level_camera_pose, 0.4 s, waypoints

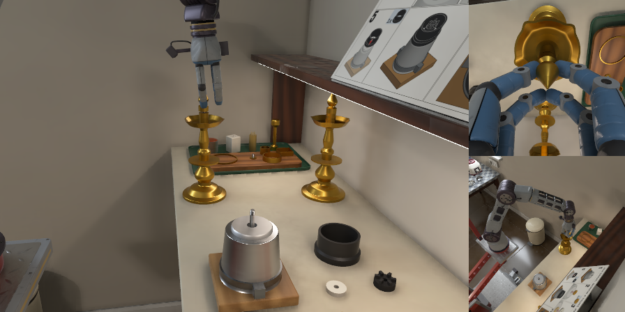R -54 174 902, 10 100 1, -11 0 99, 12, tips 18 -13 146, 18 15 146, -18 4 144, -18 -7 144. Base. Camera 426, 1 33 94, 100 -2 0
R486543476510600501489500599012t500500500i500500500m500500500r500500500 B500500500

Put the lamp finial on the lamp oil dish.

R485544472500600499573501568000t500513494i500480492m500488494r500512494
